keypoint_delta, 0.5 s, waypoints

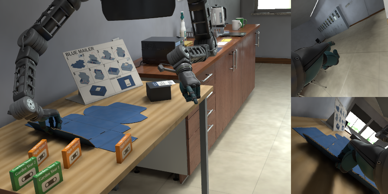R -436 613 1500, 11 96 26, 45 -28 85, 0, tips 17 35 122, 21 50 125, 4 48 123, -11 45 120. L 134 500 1369, 6 97 -25, -26 26 93, 0, tips 26 -84 87, 27 -143 97, 5 -40 64, -10 -37 58. Base. Camera 644, -2 31 95, 100 7 0

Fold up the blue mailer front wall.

R555488542467503432464516435t502527487i497474486m501491495r500498499 L500500500t500500500i500500500m500500500r500501500
